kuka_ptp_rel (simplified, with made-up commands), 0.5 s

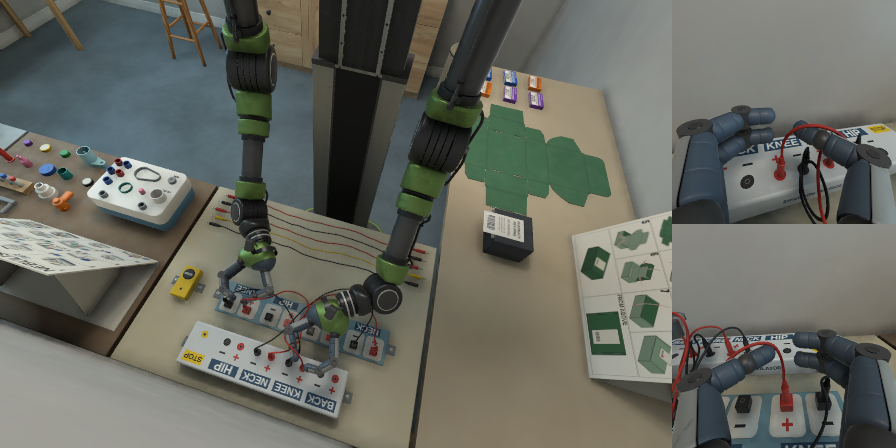R joints -11 -10 59 138 -45 -59, 509 -111 108, 100 -1 -7, -1 -100 3, 17, tips 0 -17 129, 12 17 131, -12 17 131. L joints -4 6 44 113 -58 -43, 596 69 122, 96 -27 -7, -27 -96 -3, 17, tips 0 17 129, 12 -17 131, -12 -17 131. Torso joints 813. Base. Camera 664 124 810, -52 -10 -85, -28 96 6

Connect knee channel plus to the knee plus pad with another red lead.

R: PTP_REL {A1 0.62, A2 -3.19, A3 5.29, A4 -2.15, A5 -0.50, A6 0.68}
R: GRIP(17.6)
R: SET_thumb({thumb_x 0.0, thumb_y -0.9, thumb_z 0.1})
L: PTP_REL {A1 3.18, A2 -2.48, A3 4.22, A4 -6.78, A5 -1.99, A6 2.24}
L: GRIP(16.9)
